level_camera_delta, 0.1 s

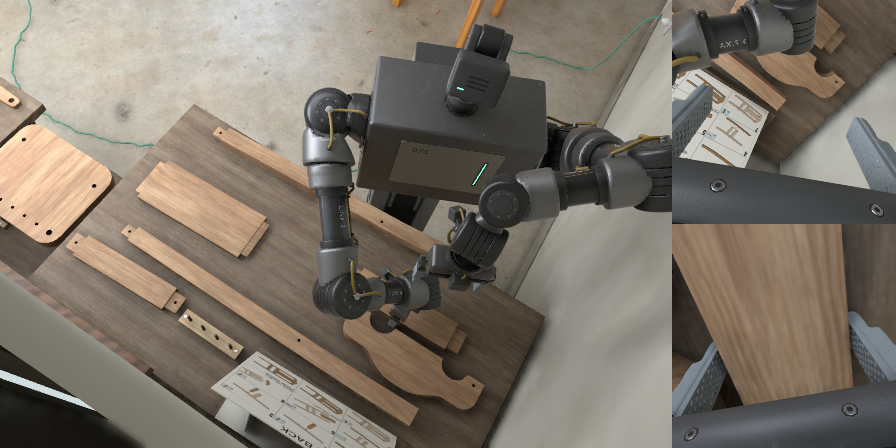R 299 1536 435, 0 100 0, 52 0 86, 92. L 294 1031 350, 0 100 0, 99 0 -13, 110. Base. Camera 1551, 7 91 41, 100 -7 0

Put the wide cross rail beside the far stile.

R500499501500500500478 L500500500 B500500500
